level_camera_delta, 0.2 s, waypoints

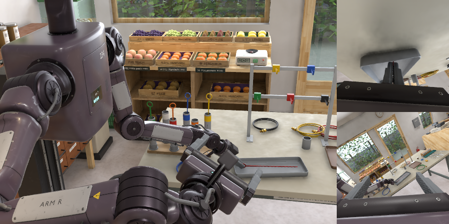R 102 393 635, 46 7 89, 79 42 -44, 110. L 273 895 1387, 66 73 18, 3 -26 96, 1. Base. Camera 1723, -2 42 91, 100 4 0

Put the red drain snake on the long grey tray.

R500500500500500500500 L500500500500500500514 B500500500
